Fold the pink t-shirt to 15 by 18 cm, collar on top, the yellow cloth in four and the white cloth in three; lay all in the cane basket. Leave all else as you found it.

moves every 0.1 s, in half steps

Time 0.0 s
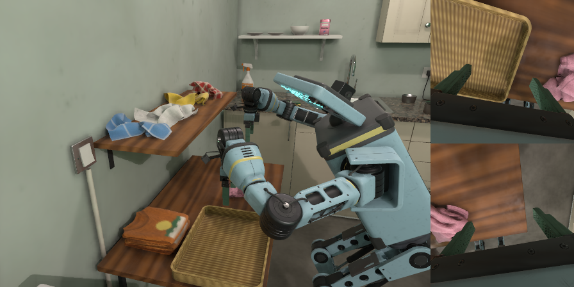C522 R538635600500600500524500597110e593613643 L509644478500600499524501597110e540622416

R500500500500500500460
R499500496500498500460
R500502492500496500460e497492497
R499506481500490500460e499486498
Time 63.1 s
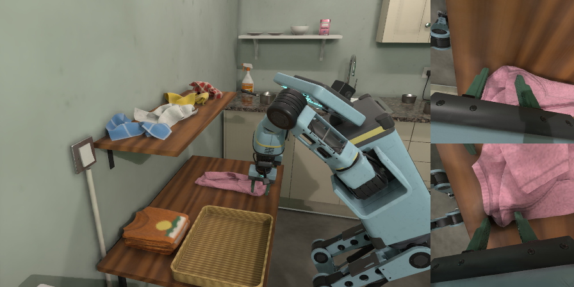C522 R554675561484597482404490527046e593626642 L544674532496597524403490523050e551562468

R500508500 L499508498498500501500
hold
L500500500
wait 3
L502500501
hold
hold
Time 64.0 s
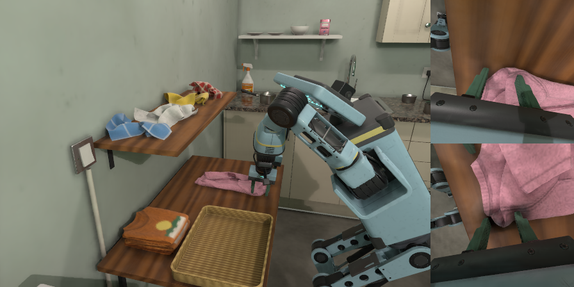C522 R554675561485597482404490527046e592626642 L544674532495597523403490523050e552562470

hold
L499502502
hold
R500502500 L500504500
L500506500
hold
R500504500
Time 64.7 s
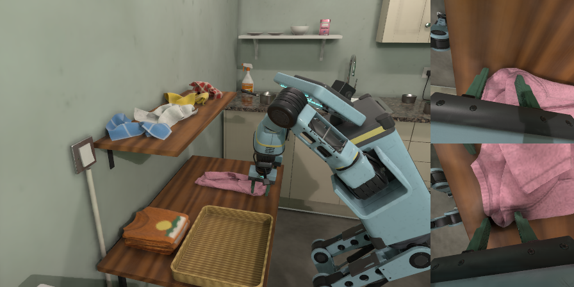C522 R554675561485597482404490527046e593626642 L544674532496597523403490523050e552562470

hold
hold
R500504500500500500492 L500506500499500502492
hold
hold
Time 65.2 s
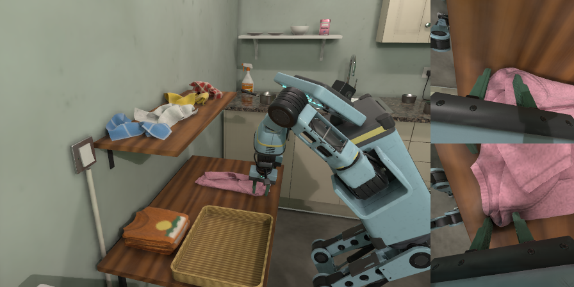C522 R555676561485597482404490527038e593626642 L544675532495597523403490523042e552562471

hold
R496504501500500500492 L496506501500500500491
hold
L498504501500500500497
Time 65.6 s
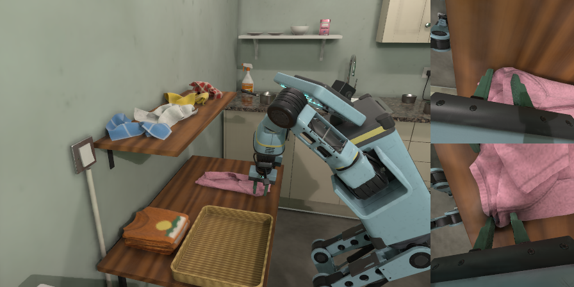C522 R554676561485597482404490527031e593626642 L544675532496597523403491523034e552562470

hold
hold
hold
hold
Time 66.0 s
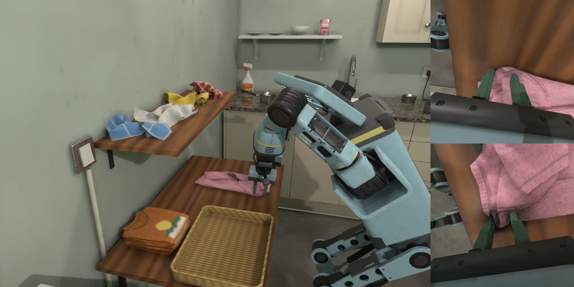C522 R554676561485597482404490527031e593626642 L544675532495597523403490523031e552562471

R498502499500500500490 L500504500500500500492
R498504499500500500490
hold
L502506499
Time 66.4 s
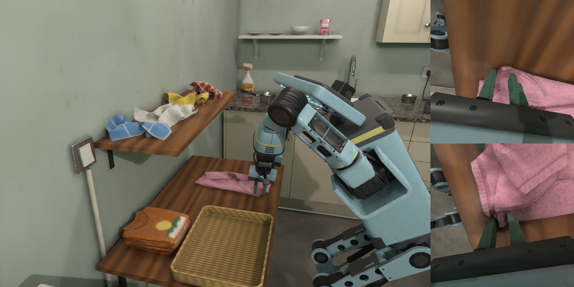C522 R554676561485597482404490527021e592626642 L543675532495597523403490523024e552562471

R500502500500500500493 L502506501500500500490
L502506499500500500490
R500504500
L502506499499500498500
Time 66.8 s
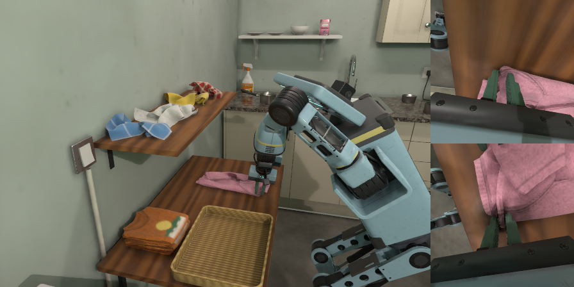C522 R554676561485597482404490527015e592626642 L543675532494597523403489522015e553561472

R500502500500500500494 L502506499499500498492
L502508499499500498492
R502504501 L502508499501500498495
hold
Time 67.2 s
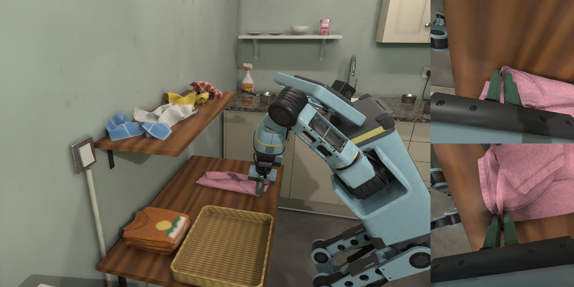C522 R554676561484597482404490527009e593627642 L543674532495597523403489522009e553562471

hold
L502508499498500499495
L502508499498500499495
hold
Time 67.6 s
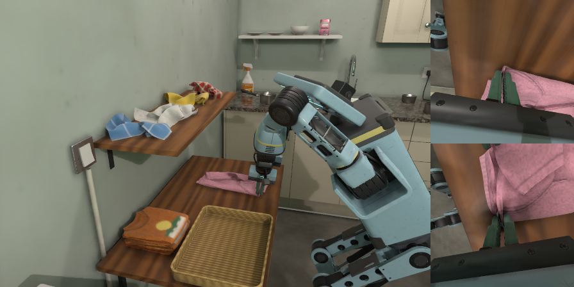C522 R554676561484597482404490527009e593627642 L543674532494597523403489522005e553561472

hold
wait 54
R502500501 L506506500499502498500
R506494500501498498500 L511502499499502496500
R515486498499498498500 L518494495500502494500
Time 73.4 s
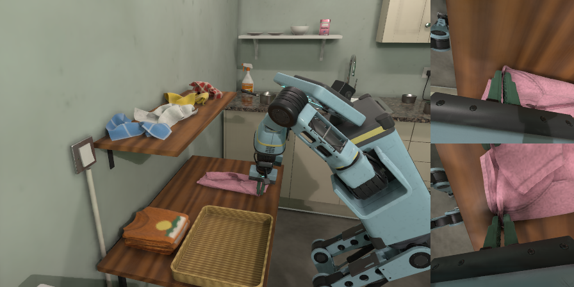C522 R555675561485597482404490526008e593626642 L545674532496597523403490523005e553562471

R524480497495498496495 L527486493503502490500
R533478493490496493500 L534480491506502487500
R540476491486496490500 L541476489508502486500
R547476489482496489500 L545474488513504483500
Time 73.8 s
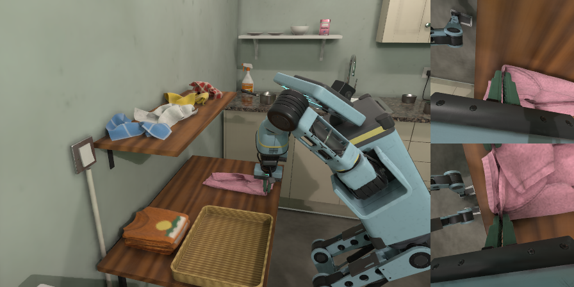C522 R563670560491596473403498525004e596625645 L552669530505596528403498524005e551562462

R547474489478494489500 L547472489516506480500
R538472492476494489500 L536472492514506479500
R523468494478496491500 L523468494514504481500
R504462499483498495500 L504462499514502487500
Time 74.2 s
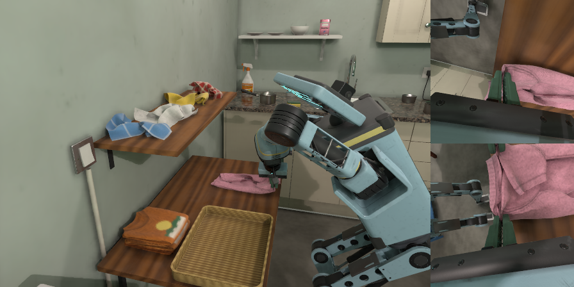C522 R569663558498591458403507521004e603626649 L559662528519590538404509528005e546568446

R491456502487498500500 L491456504512502493500e490532441
R480454503489498503500 L482456505511500497500e490536447
R476458505489500503500 L475460507511500499500e489540453
R471468506491502504500 L471468508508498500500e494526471
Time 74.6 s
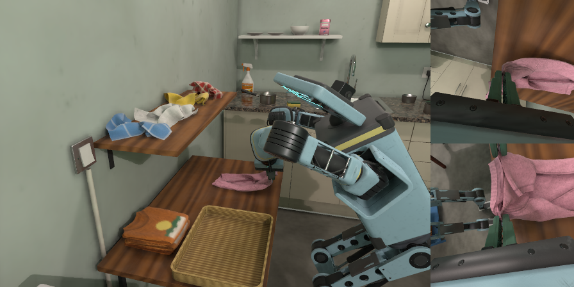C522 R565653559496587450402507520004e605623651 L555653529521587545405508529005e544575434

R469476508494502505500 L469476508508498502500e499512483
R466478509496502505500 L464478508508498502500
R462480508496504505500 L460480509505496504500
R456484508496504505500e494490498 L457484512505496504500
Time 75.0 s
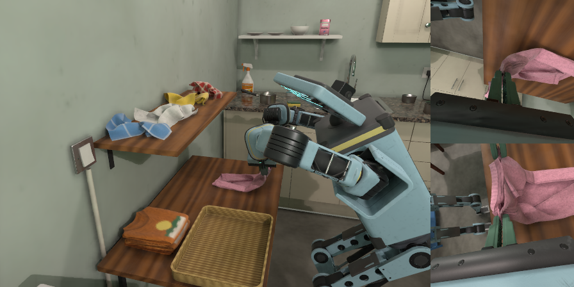C522 R557649561492585448403504522004e605622651 L546649531518585550404505527005e544578431

R453486511496504505500 L454486514505496504500
R455490512498502506500 L455490512505496504500
R458492509498502506500 L459494511505498504500
R469496506 L469498508503498503500
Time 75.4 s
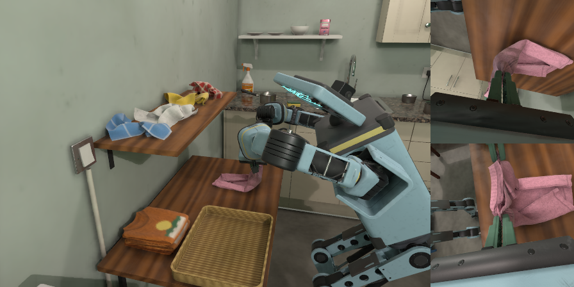C522 R548647563488584446403501524004e603621649 L537647534516583553403502525005e542581432

R482500503498502501500 L480500505
R493500502
R498500501
L500500500502500501500
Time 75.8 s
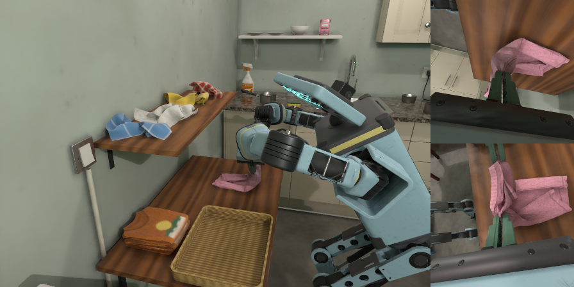C522 R546647564487583446403501524004e602622649 L536647535515583554403501525005e542581432

hold
hold
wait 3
R496500501 L496500501
R489502503498500501500 L491500502502500499500
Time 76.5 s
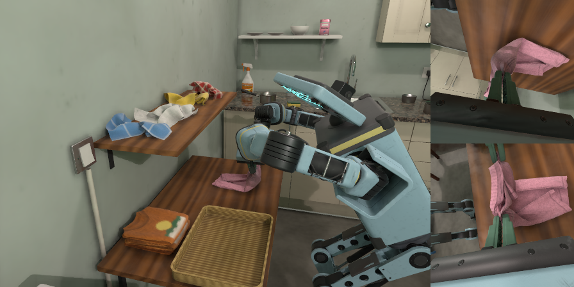C522 R546647564487583446403501524004e602622649 L535647535515583554403501525005e542582432

R477504506495500503500 L482502505504500499500
R470504510493500502500 L473502507506500500500e494514500
R462504510491500502500 L468504509509500498500e491520502
R457506511491500504500 L464506510511498499500
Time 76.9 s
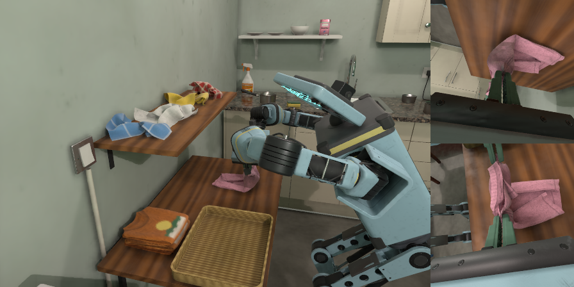C522 R540648566486580442403500524004e601624648 L530647536516580558403501525005e540585432

R457510511491500504500 L461510512511498499500
R457510511489500503500 L461510512511500499500
R459512511491500502500 L464510510507500498500
R459514511494498500500e486506490 L464512510505500497500
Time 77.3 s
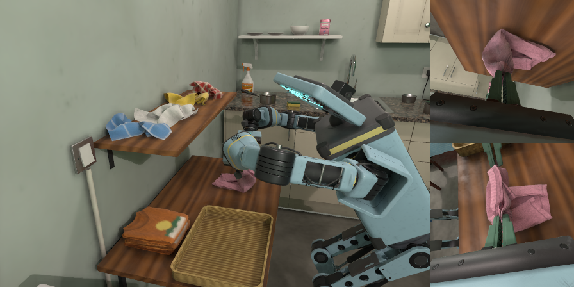C522 R530650568484576436403500524004e599628647 L522649538517576563403501525005e537592432

R462516510497498497500 L466516511501504496500
R461520512501496496500 L468520509499504496500
R463522512502496494500 L468522509497504495500
R464524510502496494500 L468524509497504497500
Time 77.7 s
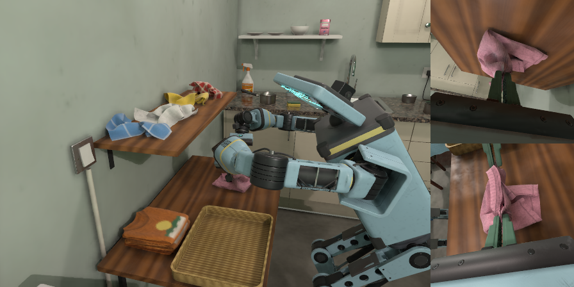C522 R522654571489575435402503521004e594629643 L515653541521575563404504528005e534599437

R464524510502496494500 L469526512497504497500
R464524510502496494500 L469526512495504494500e489520538
R464524510502494492500 L470526510492506493500e489516547
R464526510506492487500 L470526510490508493500e490518555
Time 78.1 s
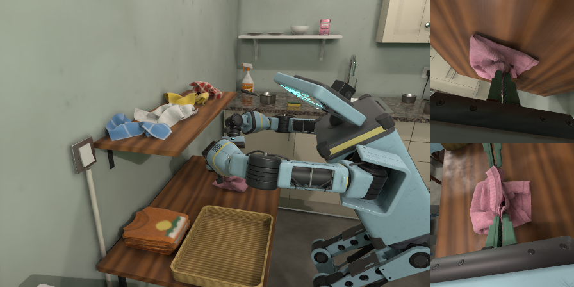C522 R514660573495576436402508517004e587630637 L508659543526577558405509531005e532603446

R462526510509490484500 L470526510486510490500
R462524510511488482500 L470524510482512489500
R466524511512488481500 L472526511481512488500e500538587
R472526509512488481500 L476528510481512488500
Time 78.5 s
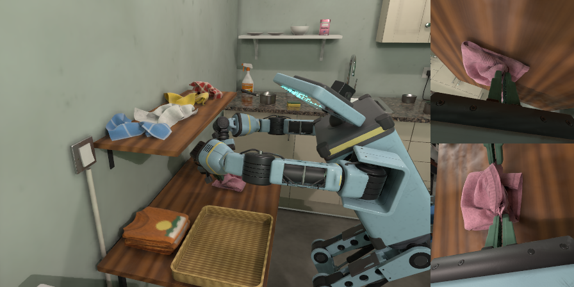C522 R507665576512580441403521510004e575627623 L501664545538580546410521537005e531610463

R477526506511490482500 L482528505481510488500
R484524504513492485500 L488524505481508492500
R491518502512496489500 L493516502487504496500
R496510501508498494500 L496512501490502497500
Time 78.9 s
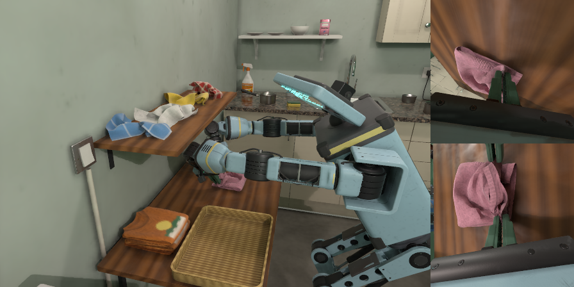C522 R503670577524582449405532506004e567624606 L499669546546582533414532539005e535616481

hold
hold
R500502500
hold
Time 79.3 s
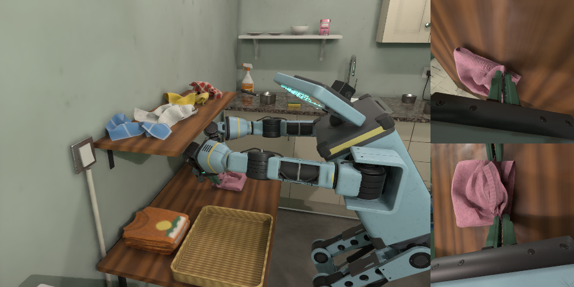C522 R503671577525583450406533506004e566624605 L498670546546583532414533539005e536618485

R500502500501500498500
hold
hold
hold
L498500499
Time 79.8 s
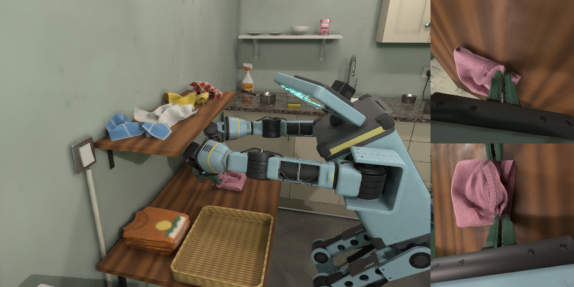C522 R503671577526583450406533507004e566624604 L498670546546583532414533539005e536617485

hold
hold
R498502501499500502500 L498502501502500501500
R493502502497500503500 L494504500
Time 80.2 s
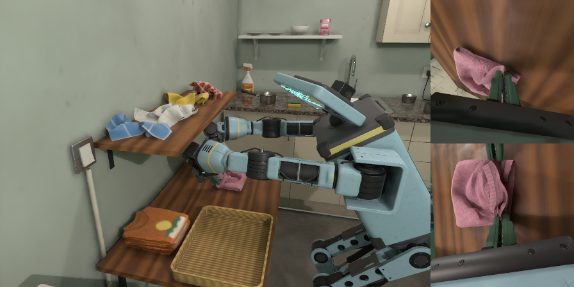C522 R503671577525583450406533507004e566624604 L498670546546583532414533539005e536618486

R490504505496502505500 L491504502503498503500
R490506505496504505500 L489506501505498506500
R492506506498502506500 L488504499505498506500
R493504504499502504500 L491504502503498503500
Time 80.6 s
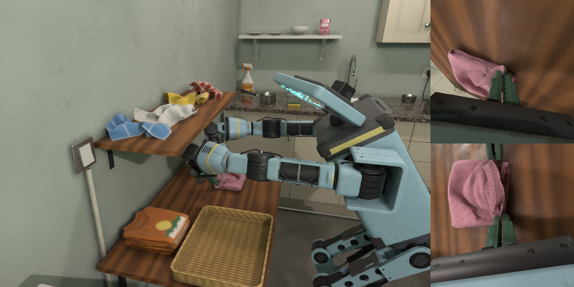C522 R501672578521583448405529507005e566624604 L496671546544583535413530539005e536618484

R495502503
L498502501502500501500
hold
hold
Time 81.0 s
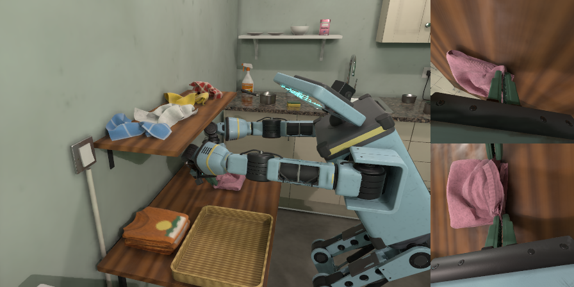C522 R500672578520583448405529508005e566624604 L495671547543583536412528539005e536619484

R498500501500500500514 L500500500500500500514
R498500501500500500510 L498500499500500500509
R498500499
R498498499 L499498502
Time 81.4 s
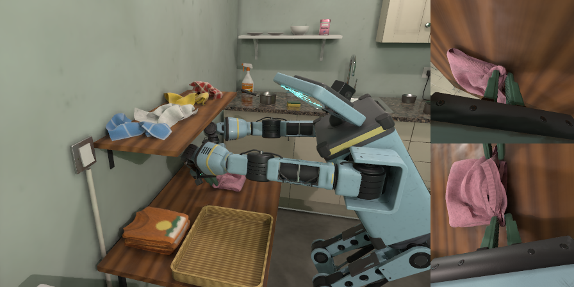C522 R500672579520583448405529508015e566624603 L495671546543583536412528539014e536619485

L499498502
hold
hold
hold
hold
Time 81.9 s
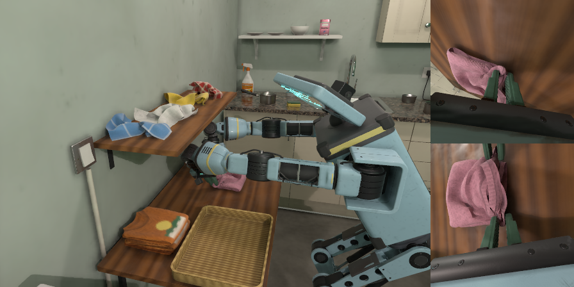C522 R500672578520583448405529508015e565624602 L495671547543583536412528539014e536619486

R498500501499502504500 L498500501501498502500
R493500502500504508500 L494500500502496507500
R489498503500506513500 L487496502505492512500
R482494503501510519500 L480494503508490517500
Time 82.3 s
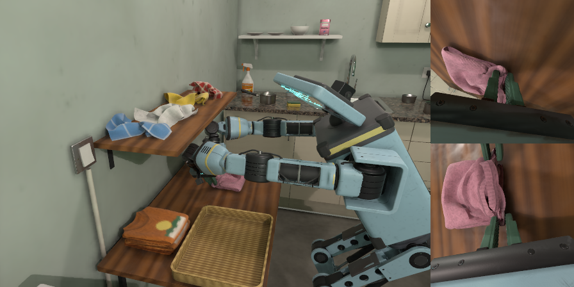C522 R498672579512584447403521511015e567625608 L493671547536584540409522536014e534617479

R477490508500514523500 L475490501509486519500
R473486515499516525500e526498553 L468484501512484522500
R471480521499516527500 L462480495512484524500
R470474523500516527500 L462476487512484522500
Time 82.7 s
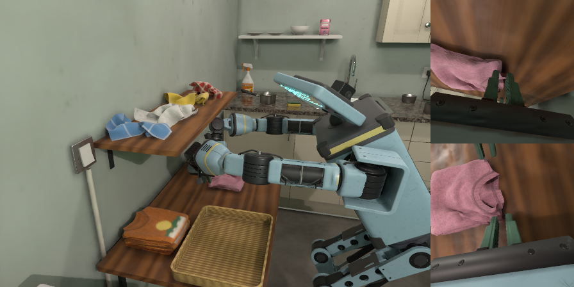C522 R492668583490584447403502523015e573625619 L486667547516585550404503526014e531612467

R480474517502514521500 L475474480511488518500
R494472507503510518500 L486474475509492511500e501472446
R506472500504508514500 L494474469508494509500e501476448
R515472498503508511500 L497476466507494506500e504482445
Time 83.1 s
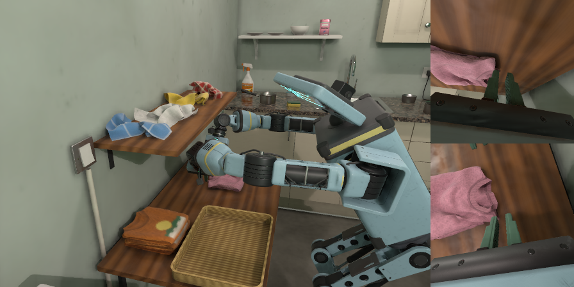C522 R491662584475584451405489530015e578624627 L483661541505582557402493520014e531606455

R520474495503508511500 L504478464505494506500
R523480494504508509500 L508484465505496504500
R518482495502504507500 L507484475505498504500
R513492498501502504500 L507494483
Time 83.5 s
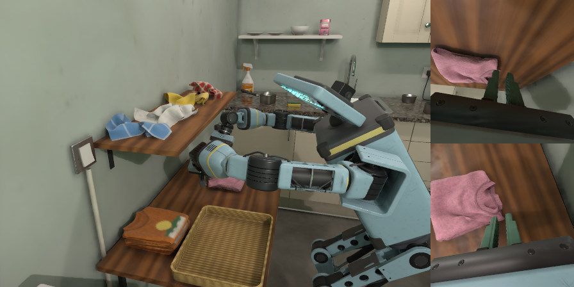C522 R495658583467583454408482534015e584623634 L484658534501580560402489517014e532603444

R506496500
hold
L500500500
hold
R501500498500500500536 L502500501500500500536
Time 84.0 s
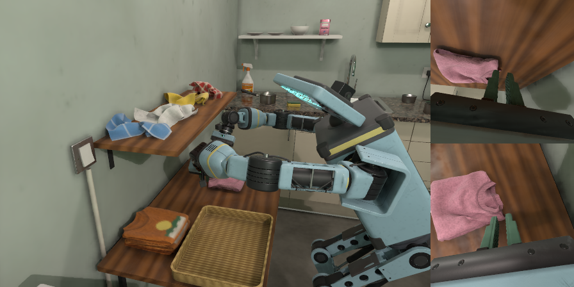C522 R496657583467583454408482534015e585623635 L484658534501580560402489517014e532603443

R505502497 L506500502499498502500
R512502495502500499500 L513498504
R524500488504502499500 L527498506497498503500
R534500483506502502500e518490518 L540500507494496507500
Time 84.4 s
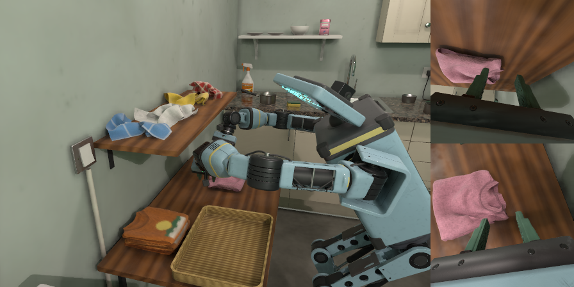C522 R498657581467583456408482535051e586623637 L488658535499581559402488516050e533601441

R544502479506502502500 L549498510493496508500
R551502475506502500500 L557498512493496510500
R553504474506502500500 L559502513493494510500
R555504476508500500500 L559502513491496508500e516442515
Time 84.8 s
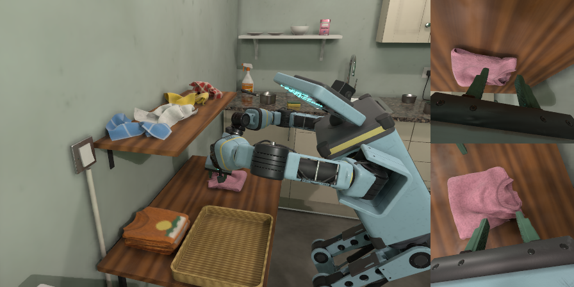C522 R509658576465585460409479535051e590622641 L499658537491583554403481513050e536591440

R561508476514500496500 L565504513486498506500
R565510477517500490500 L569506512478500504500
R561512478519498491500e495480496 L564510508475502501500
R554520480519496491500e492482493 L555516505475502501500e505480541
